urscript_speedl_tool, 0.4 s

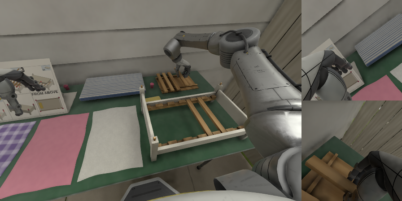R 224 442 682, 0 100 0, 98 0 19, 19, tips 15 31 134, 25 66 136, 7 67 135, -12 67 132. L -435 276 274, 0 100 0, 21 0 -98, 104, tips 9 10 133, 25 -112 135, 6 -113 135, -11 -113 131. Base. Head -12 46. Camera 508, 0 72 69, 100 0 0

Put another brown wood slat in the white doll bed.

speedl(in_tool([-0.096, -0.018, -0.120, 0.00, 0.00, 0.00]), a=5) # right
rq_move(244) # right
set_thumb([0.000, 0.000, 0.000]) # right
set_index([0.000, 0.000, 0.000]) # right
set_middle([0.000, 0.000, 0.000]) # right
set_ring([0.000, 0.000, 0.000]) # right
speedl(in_tool([0.000, 0.000, 0.000, 0.00, 0.00, 0.00]), a=5) # left
rq_move(0) # left
set_thumb([0.000, 0.000, 0.000]) # left
set_index([0.000, 0.000, 0.000]) # left
set_middle([0.000, 0.000, 0.000]) # left
set_ring([0.000, 0.000, 0.000]) # left
set_base([0.000, 0.000, 0.000])
set_head([0.00, 0.00])
